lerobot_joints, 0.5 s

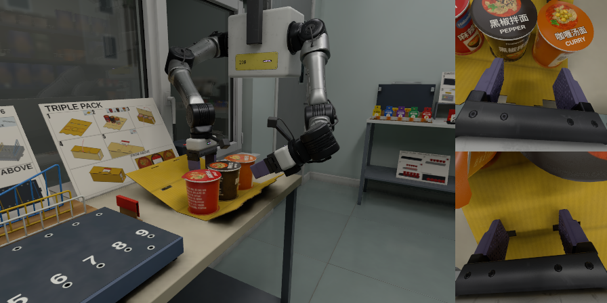R joints 76 -6 -122 53 -82 56 -31, 556 63 53, 0 3 -100, 100 2 0, 72. L joints 28 15 10 62 67 -103 85, 552 275 92, 2 -86 -51, -100 -2 0, 72. Torso joints 486. Base. Camera 1228 600 321, -81 -53 -24, -55 84 0
{"right_j1.pos": 75.7, "right_j2.pos": -6.0, "right_j3.pos": -121.5, "right_j4.pos": 52.8, "right_j5.pos": -82.3, "right_j6.pos": 56.3, "right_j7.pos": -30.9, "right_grip.pos": 77, "left_j1.pos": 27.6, "left_j2.pos": 14.7, "left_j3.pos": 9.5, "left_j4.pos": 62.4, "left_j5.pos": 67.2, "left_j6.pos": -103.1, "left_j7.pos": 84.7, "left_grip.pos": 76, "t1.pos": 485.8, "forward.pos": 0.0, "left.pos": 0.0, "turn_left.pos": 0.0}

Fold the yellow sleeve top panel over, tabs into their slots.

{"right_j1.pos": 80.8, "right_j2.pos": -0.1, "right_j3.pos": -121.4, "right_j4.pos": 63.0, "right_j5.pos": -82.9, "right_j6.pos": 56.5, "right_j7.pos": -27.8, "right_grip.pos": 77, "left_j1.pos": 28.7, "left_j2.pos": 16.2, "left_j3.pos": 9.6, "left_j4.pos": 57.3, "left_j5.pos": 67.3, "left_j6.pos": -102.5, "left_j7.pos": 80.7, "left_grip.pos": 76, "t1.pos": 485.9, "forward.pos": -0.1, "left.pos": 0.0, "turn_left.pos": 0.0}
